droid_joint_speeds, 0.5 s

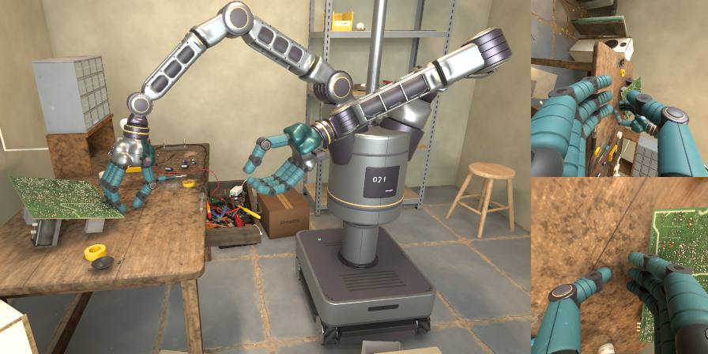R joints 75 34 2 79 -3 34 -17, 287 -1011 797, 14 -21 -97, 54 -80 26, 36, tips 0 -33 231, 37 31 235, 0 31 234, -37 29 234. L joints -12 72 45 111 12 -34 107, 493 -573 952, 29 -87 -40, 12 -38 92, 31, tips 0 31 232, 37 -28 235, 0 -28 235, -37 -28 234. Torso joints 8. Camera 1512 -675 1347, -92 12 -36, 13 99 0

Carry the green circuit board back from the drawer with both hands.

[-0.01, 0.03, 0.00, -0.07, 0.00, 0.04, 0.00, 0.81, 0.000, -0.004, 0.001, 0.000, 0.002, 0.000, 0.000, 0.002, 0.000, 0.000, 0.009, 0.002, 0.00, 0.00, 0.00, 0.00, 0.00, 0.00, 0.00, 0.85, 0.000, 0.000, 0.000, 0.000, 0.000, 0.000, 0.000, 0.000, 0.000, 0.000, 0.000, 0.000, 0.000]
